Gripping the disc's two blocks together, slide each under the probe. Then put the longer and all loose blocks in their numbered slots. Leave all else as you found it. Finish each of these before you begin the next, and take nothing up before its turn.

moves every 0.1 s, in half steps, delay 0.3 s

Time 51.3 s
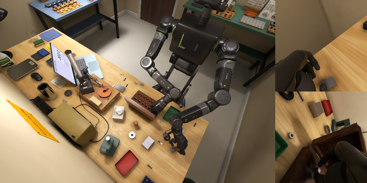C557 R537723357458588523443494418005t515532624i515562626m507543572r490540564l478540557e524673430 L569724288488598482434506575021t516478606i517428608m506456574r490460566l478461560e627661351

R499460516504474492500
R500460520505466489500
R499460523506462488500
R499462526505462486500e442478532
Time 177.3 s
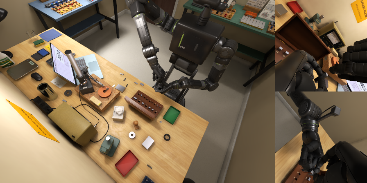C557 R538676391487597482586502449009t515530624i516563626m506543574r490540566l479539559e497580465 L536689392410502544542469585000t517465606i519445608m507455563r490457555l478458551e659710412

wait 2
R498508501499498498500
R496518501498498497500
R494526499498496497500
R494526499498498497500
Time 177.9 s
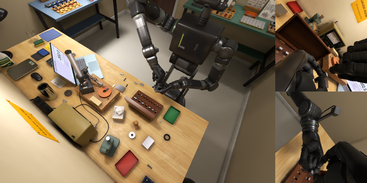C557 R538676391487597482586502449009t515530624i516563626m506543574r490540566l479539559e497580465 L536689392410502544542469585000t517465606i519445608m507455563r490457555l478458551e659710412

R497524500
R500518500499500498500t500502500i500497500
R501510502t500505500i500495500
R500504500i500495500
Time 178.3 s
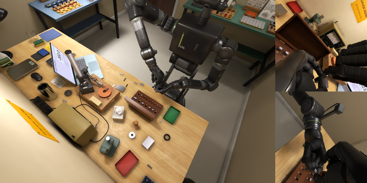C557 R537680391490597480587499451009t515530624i516563626m506543574r490540566l479539559e494585464 L536689392410502544542469585000t517465606i519445608m507455563r490457555l478458551e659710412

R500502500t499504500i500494500
R502502499t500504500i501494500
Rt500504500i501494500
R501502502t500504500i500500499
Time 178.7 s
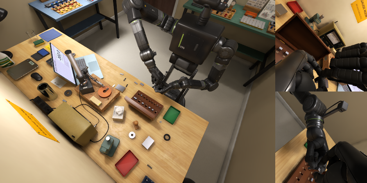C557 R537683391490597480587498451004t515533624i516560626m506543574r490540566l479539559e493587464 L536689392410502544542469585000t517465606i519445608m507455563r490457555l478458551e659710412

Rt500503499i501494498
R500500500t500505498i501492497m500500497r500500497l500500498
hold
Ri501492498m500500497r500500497l500500497
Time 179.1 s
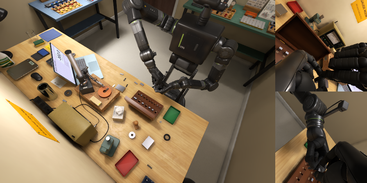C557 R537684391490597480587498451000t515536625i516556626m506543574r490540566l479539559e493588464 L536689392410502544542469585000t517465606i519445608m507455563r490457555l478458551e659710412

Rt501506498m500500497r500500497
Rm500500497l500500498 Lt500498499i500503499
L502498499499500498500t501500500i500501500
Rm500500498r500501498l500501498 Lt500501500i500499500
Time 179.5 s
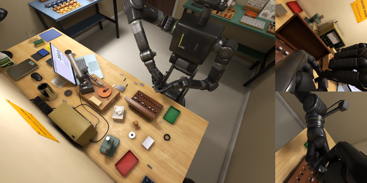C557 R537684391490597480587498451000t515536624i516554626m506543571r490540563l479539557e493588464 L535689392410502544542469585000t517465606i519445608m507455563r490457555l478458551e659710412

L502498499498500497500t500502500i500498500
Lt500503500i500497500
L500498500498502497500t500505501i499493500m500501502r500501502l500501501
Lt500505500i499492499m500501506r500502504l500501503
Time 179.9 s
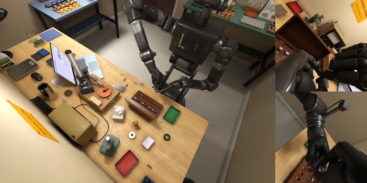C557 R537684391490597480587498451000t515536624i516554626m506543568r490540560l479540554e493588464 L536689392410503544541469586000t517465606i519445608m507455563r490457555l478458551e659710412

L500498500499502496500t500502500r501503505l501502506
L503500500m499500506r500501506
Lm499500505l501500502
R499502498500496500500 L509500496499500498500m500500504r500499503l500500502e512494486
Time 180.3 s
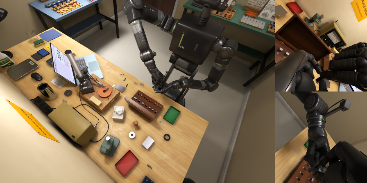C557 R537684391490597480587498451000t515536624i516554626m506543567r490541559l479540554e493588464 L536689392411505545542469586009t517471606i518438608m507457566r490458558l478459552e659710411

R496510495501490502500 L522498489r500500502e525492480
R491524487502482503500 L536494474495504496500m500500502r500500502l501501502e538484457
R486540481504470505500 L542488455491508494500l501500502e546472427
R481550474505462506500 L535480435481514491500r500501501e541454386
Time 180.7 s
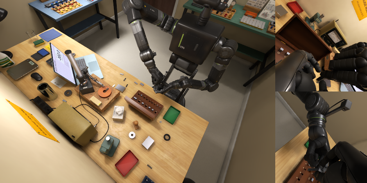C557 R537684391490597480588499452000t515536624i516554626m506543567r490541559l479540554e492588463 L536689392411507545541469586010t517471606i518435607m506457573r490459563l478460557e659709410

R477560472506460508500 L518476423475520486500e527438360
R479564471508474511500e501560450 L503472416470524482500e508424354
R479568471509500516500e514538448 L494468413469524481500
R483568473508524521500e528516443 L489466414469524481500
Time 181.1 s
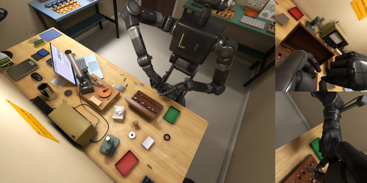C557 R534691388491598480595502468000t515536624i516554626m506543567r490541559l479540554e489598459 L543687384414513549544473585010t517471606i518435607m506457574r490459566l479461559e667704397

R486564478506536523500e537504441 L486466416470524482500
R493556483507536520500e544494441 L483464419470524482500
R495552489506534518500e549488442 L481466420469524481500
R496542491503528515500e548488448 L479464419467524482500
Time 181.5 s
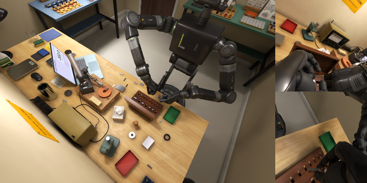C557 R530703382485598485596511476000t515536624i516554626m506543567r490541559l479540554e491606449 L543683370423531556554483583010t517471606i518435607m506457575r490460566l479461560e666689370

R499532496503520510500e536496461 L477466420467524482500
R500520500502512506500e521502478 L476466423467522482500
Re509500491 L475466424469522481500
L475466424469524481500
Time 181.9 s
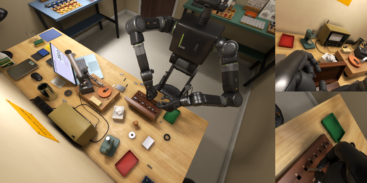C557 R528714379470595495586525455000t515536624i516554626m506543567r490541559l479540554e500605438 L540678353438552559565492575010t517471606i518435607m506457575r490460566l479461560e658674356

R500496503498500501500 L474464423467524482500
L474466423468524483500
R501498502 L474468423467522482500
L473468426469522481500
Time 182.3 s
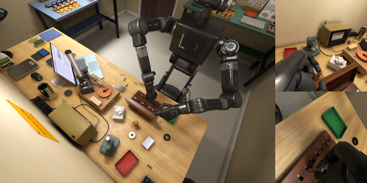C557 R527718379466594499581529449000t515536624i516554626m506543567r490541559l479540554e502605435 L535672335457572554577499563010t517471606i518435607m506457575r490460566l479461560e645663349

L473468428467522482500
L478472439472520486500
L486480456480514490500
L491488474487508492500
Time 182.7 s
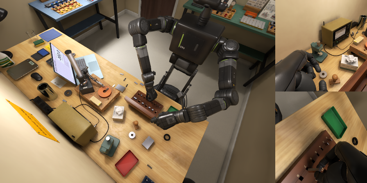C557 R527718379465594498581529449000t515536624i516554626m506543567r490541559l479540554e503605434 L530667319475587543587501550010t517471606i518435607m506457575r490460566l479461560e629649346

hold
hold
L503498500
hold
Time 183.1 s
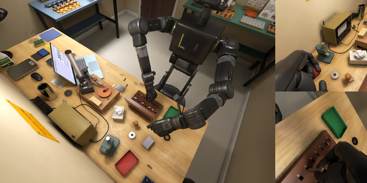C557 R527718379466594498581529449000t515536624i516554626m506543567r490541559l479540554e503605434 L527663309486593533592500540010t517471606i518435607m506457575r490460566l479461560e616637349

hold
hold
hold
L501496504
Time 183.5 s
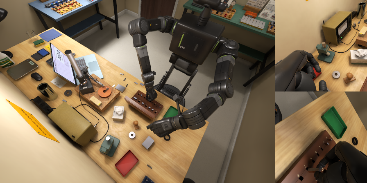C557 R527718379466594498581529449000t515536624i516554626m506543567r490541559l479540554e503605434 L527663309486594531592500540010t517471606i518435607m506457575r490460566l479461560e615636349

R501496504
L501496504
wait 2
R501500502499500498500e486514508
R501502502500502497500e479520512
R500504503499502496500e476524515 L501498504
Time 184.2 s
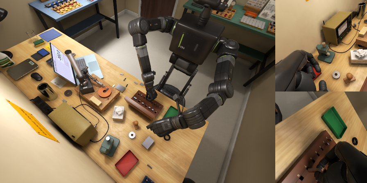C557 R527718379466594498581529449000t515536624i516554626m506543567r490541559l479540554e503604434 L527663309486594531592500540010t517471606i518435607m506457575r490460566l479461560e615636349

R500502503499502496500e479524512
R501500502e487512509
hold
R501500502
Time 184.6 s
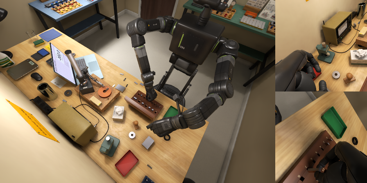C557 R527718379467594499581528448000t515536624i516554626m506543567r490541559l479540554e500607436 L527663309486594531592500540010t517471606i518435607m506457575r490460566l479461560e615636349

R502502499
R503504498
R503502498
R500502497
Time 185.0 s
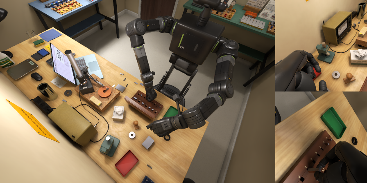C557 R527719379468595498581526448000t515536624i516554626m506543567r490541559l479540554e499608437 L527663309486594531592500540010t517471606i518435607m506457575r490460566l479461560e615637349

R500502497499500498500
R500500503492502496500
R499498508484504495500t502506499i501494498m500501499r499501499
R497498512479506495500e489492515
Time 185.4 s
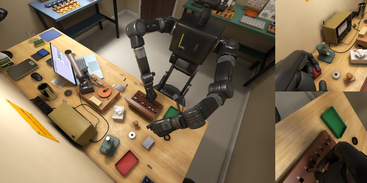C557 R527720378468595498581526448000t515536624i516554626m506543567r490541559l479540554e499609436 L527663309486594531592500540010t517471606i518435607m506457575r490460566l479461560e615637349

R508500514483502493500e465524533
R511500515483500493500e424578575 Le498496501
R502500513478502494500e407626610
R491500511469506495500e415646631
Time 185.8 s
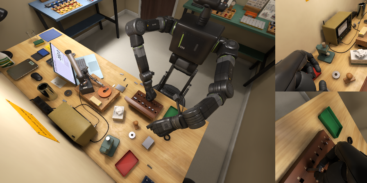C557 R527720379471595490581518444000t516536625i516554626m506544566r490542559l478540553e499608438 L527663309486594531592500540010t517471606i518435607m506457575r490460566l479461560e615636349

R488498514466504495500e445628621
R492500513468502493500e470604601
R497500510478500496500
R501500504489500498500
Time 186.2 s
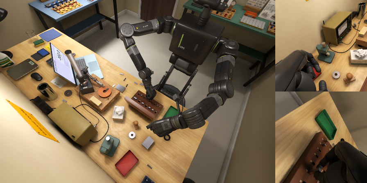C557 R528720380475594478580508441000t516536625i516554626m506544566r490542559l478540553e483628456 L527663309486594531592500540010t517471606i518435607m506457575r490460566l479461560e616636349

hold
hold
hold
R501498502
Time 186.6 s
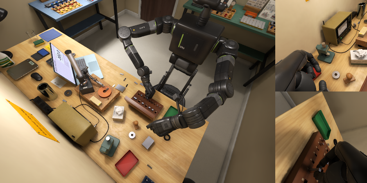C557 R527720382477590464580496440000t516536625i516554626m506544566r490542559l478540553e480642471 L527662309486594531592500540010t517471606i518435607m506457575r490460566l479461560e615636349

hold
R501500502499500498500t500511496i502490496m500500499
R501502504498500497500t500513496i502489496m500500498r500501499l500501499
R501506504i502488496m500500498r500501498l500501498e501516512
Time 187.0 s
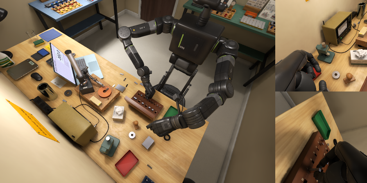C557 R527720382477590463580496440000t516536625i516554626m506544566r490542559l478540553e480642471 L527663309486594531592500540010t517471606i518435607m506457575r490460566l479461560e615636349

R501508504499500498500m500500498e501520512
R501510504499500498500i502487495r500501498e503522510
R502510503l500500499e502518506
R501506502t500506498i501494498r500500499e504516505
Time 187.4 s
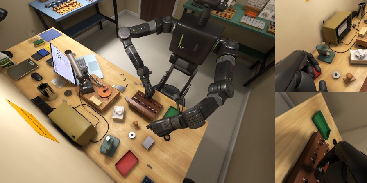C557 R527721382479590463580494440000t516537624i516554626m507545564r490542557l478541552e480643472 L527663309486594531592500540010t517471606i518435607m506457575r490460566l479461560e615636349

Rt500501500i500501500m500500501r500499501l500500501e502514503
R501500502t500499500i500501500l500500501
Rt500499500i500502500r500500501
Rt500498500i500502500
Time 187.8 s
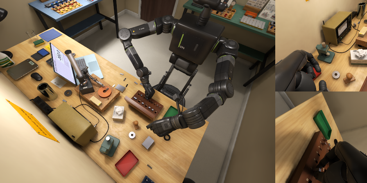C557 R527723382479590462580493440000t516536625i516554626m507545563r490543556l478542551e480647474 L527663309487594531592500540010t517471606i518435607m506457575r490460566l479461560e615636349

Rt500497500i500503500
Rt500496500i499506500m500500502r500500502l500500501
Rt500498500i499504500r500497504l501497503
Rt500501500m500498505r500498506l501499503
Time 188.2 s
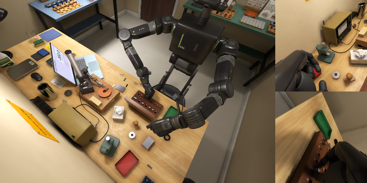C557 R527723382479590462580493440001t515534625i516556626m507545564r490542557l478542552e480649474 L527663309486594531592500540010t517471606i518435607m506457575r490460566l479461560e615636349

Rm500499504
Rr500501503l501500502
Rm500500502r500500502l500500502e501506502
Rm500500502r500500502
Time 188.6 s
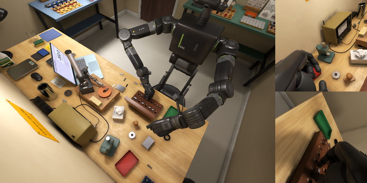C557 R527723382479590462580493440005t515532625i515561626m507543568r490540562l478540555e480649474 L527663309486594531592500540010t517471606i518435607m506457575r490460566l479461560e615636349

Rm500500502r500500502l500500502e502512506
Rm500500502
R501496502m500500502e503514508
Rm499500502l501500501e502512506
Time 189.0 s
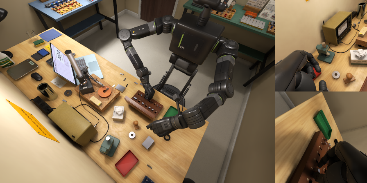C557 R527723382479590462580493440004t515533625i515561626m507543571r490540565l478540557e480649475 L527663309486594531592500540010t517471606i518435607m506457575r490460566l479461560e615636349

hold
R503488500l500499501e502510506
R503476500e503510510
R502466503502504499500e503514518
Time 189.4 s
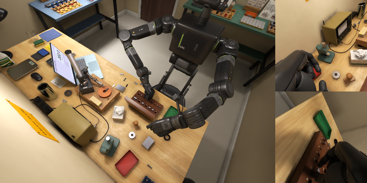C557 R526723382479590462580493440004t515533625i515561626m506543574r490540566l479540559e481652476 L527663309486594531592500540010t517471606i518435607m506457575r490460566l479461560e615636349

R501460504503512498500e502518520
R497458510505522496500e505526524
R495458516506532495500e507530527
R492460523506536495500e515546534
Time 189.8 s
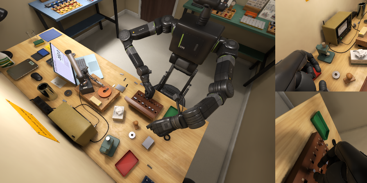C557 R527719382479591463579493439004t515533625i515561626m506543574r490540566l478539560e481654478 L527663309486594531592500540010t517471606i518435607m506457575r490460566l479461560e615636349

R492460526506538495500e533578538
R490464530506538495500e555610539
R486466532508540494500e574624530
R483470535508540494500e585620518
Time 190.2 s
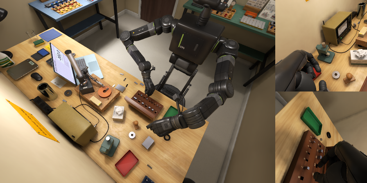C557 R525711386475593472564494423004t515533625i515561626m506543574r490540566l478539560e482660484 L527663309486594531592500540010t517471606i518435607m506457575r490460566l479461560e615636349

R483470535509540496500e591606503
R484472536509540496500e592592490
R486474535508538497500e589576480
R490480530508532497500e572558477
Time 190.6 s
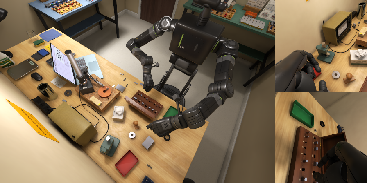C557 R522705393474595483541495409004t515533625i515561626m506543574r490540566l478539560e495681491 L527663309486594531592500540010t517471606i518435607m506457575r490460566l479461560e615636349

R492484520506522498500e551536478
R497490510503512498500e528518484
R501494504
hold
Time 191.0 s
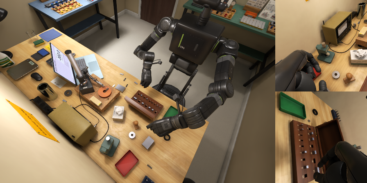C557 R519701400474596494519499402004t515533625i515561626m506543574r490540566l478539560e511696489 L527663309486594531592500540010t517471606i518435607m506457575r490460566l479461560e615636349

hold
hold
hold
hold
R502498499
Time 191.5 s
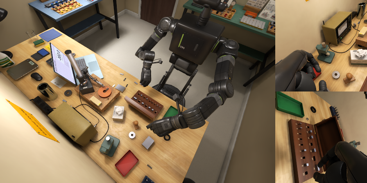C557 R518700400475597496515500401004t515533625i515561626m506543574r490540566l478539560e515699487 L527663309486594531592500540010t517471606i518435607m506457575r490460566l479461560e615636349

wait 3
L510508497497496500500
L524522492497492500500
L546546482495486496500
R503498500 L561562475494480495500
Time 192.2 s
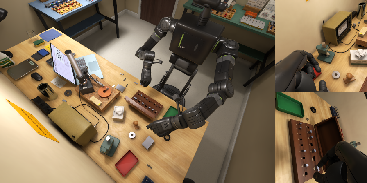C557 R519700400475597496515500401004t515533625i515561626m506543574r490540566l478539560e515699486 L527663309486594531592500540010t517471606i518435607m506457575r490460566l479461560e615636349

L573574472493476493500
L575576470491474494500
L577578469491474494500
L575580470493474493500
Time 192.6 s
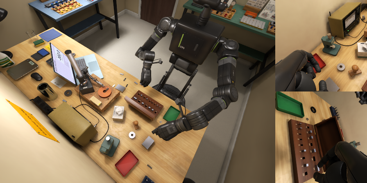C557 R519700400475597496515500401004t515533625i515561626m506543574r490540566l478539560e515699486 L536673305486596526587499550010t517471606i518435607m506457575r490460566l479461560e625643346

L575582470493474493500
L575580470491474491500
L577580469490474493500e560526508
L575580468490474493500
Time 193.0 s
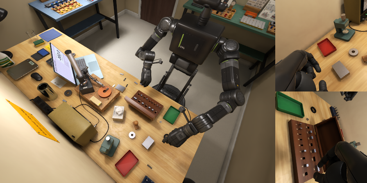C557 R519700400475597496515500401004t515533625i515561626m506543574r490540566l478539560e515699486 L550689298486597518576499564010t517471606i518435607m506457575r490460566l479461560e640653345

L574580469491474494500
L575580470493474493500
L575580470491474491500
L574578469490474493500
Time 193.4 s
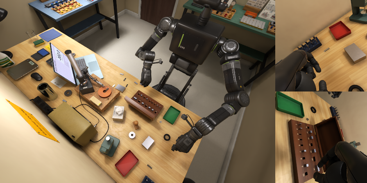C557 R519700400475597496515500401004t515533625i515561626m506543574r490540566l478539560e515699486 L565705291488599510564500577010t517471606i518435607m506457575r490460566l479461560e652658347

L574582469490474493500
L574578469490474493500
L572576470490474493500
L566572472491476494500
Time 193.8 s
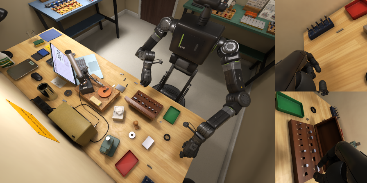C557 R519700400475597496515500401004t515533625i515561626m506543574r490540566l478539560e515699486 L580721284492600502549502587010t517471606i518435607m506457575r490460566l479461560e659664350

L552556480494482495500
L535536487495488496500e498508504
L521526495498492497500i500500501
Lt499502503i500499501
